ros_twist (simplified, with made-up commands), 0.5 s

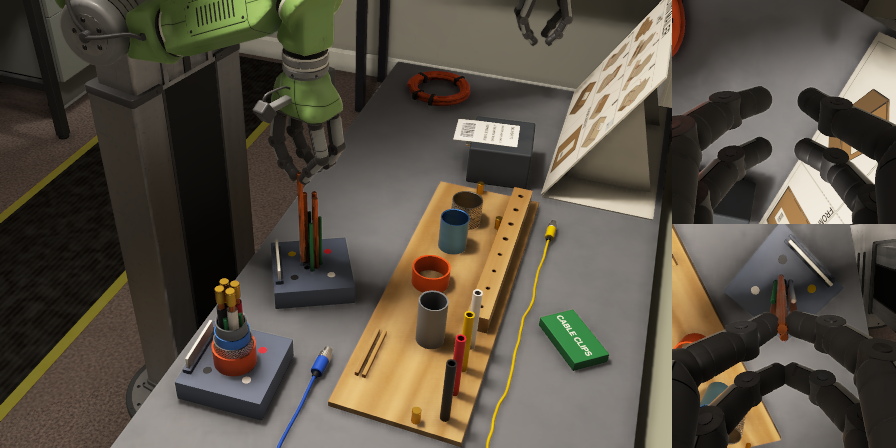R 294 -150 1013, -1 0 -100, -100 9 1, 2, tips 18 -10 146, 18 8 147, -18 5 145, -18 -5 145. L 354 575 958, 0 -1 -100, 82 58 0, 15, tips 18 16 147, 18 -15 147, -18 -15 147, -18 15 147. Base. Camera 841 -904 1626, -44 66 -61, 83 55 0

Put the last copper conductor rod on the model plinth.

right_twist: {linear: {x: 0.000, y: 0.000, z: -0.005}, angular: {x: 0.00, y: 0.00, z: 0.00}}
right_gripper: {position: 0.000}
right_thumb: {thumb_x: 0.000, thumb_y: 0.000, thumb_z: 0.000}
right_index: {index_x: 0.000, index_y: 0.000, index_z: 0.000}
right_middle: {middle_x: 0.000, middle_y: 0.000, middle_z: 0.000}
right_ring: {ring_x: 0.000, ring_y: 0.000, ring_z: 0.000}
left_twist: {linear: {x: 0.000, y: 0.000, z: 0.000}, angular: {x: 0.00, y: 0.00, z: 0.00}}
left_gripper: {position: 0.015}
left_thumb: {thumb_x: 0.000, thumb_y: 0.000, thumb_z: 0.000}
left_index: {index_x: 0.000, index_y: 0.000, index_z: 0.000}
left_middle: {middle_x: 0.000, middle_y: 0.000, middle_z: 0.000}
left_ring: {ring_x: 0.000, ring_y: 0.000, ring_z: 0.000}
cmd_vel: {linear: {x: 0.000, y: 0.000}, angular: {z: 0.000}}
